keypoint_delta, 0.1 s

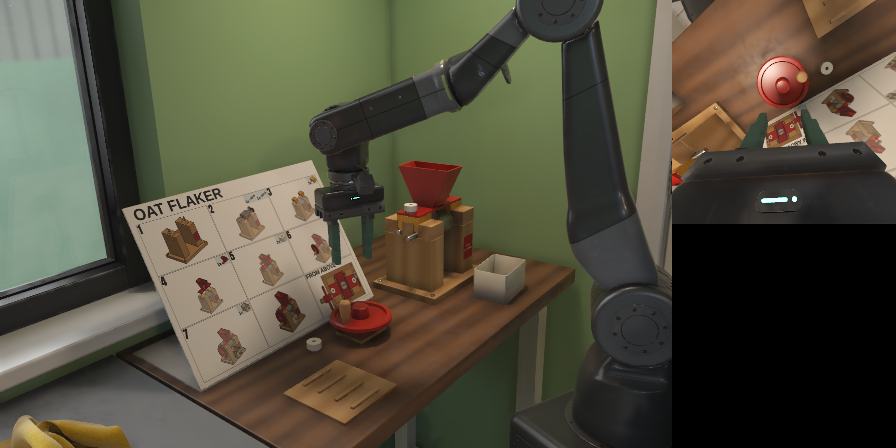R 11 365 991, 0 100 0, -93 0 -37, 48. Base. Camera 503, -1 30 95, 100 5 0

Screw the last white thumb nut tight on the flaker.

R477515472485499523515499478 B500500500
